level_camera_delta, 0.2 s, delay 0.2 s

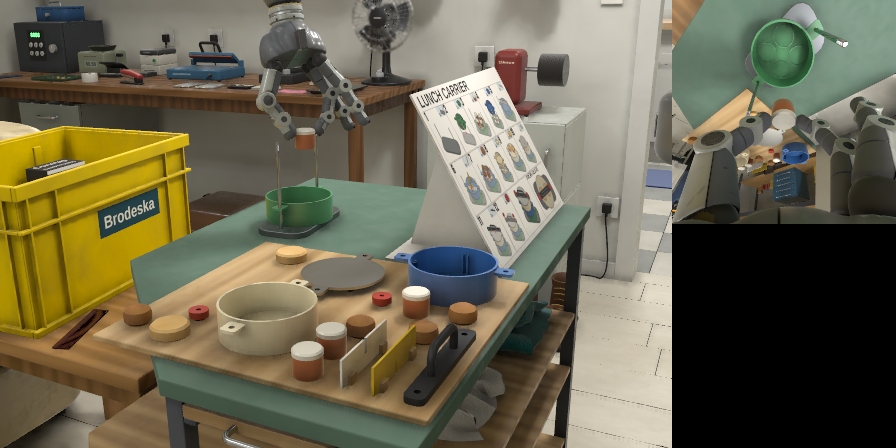R -61 224 1296, 14 96 -23, 92 -4 39, 31, tips 0 -29 176, 30 95 176, 0 26 178, -30 99 175. Base. Camera 415, -1 30 95, 100 2 0

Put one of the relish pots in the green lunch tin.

R497568508501503501485t500506498i500500499m500491497r500500500 B500500500
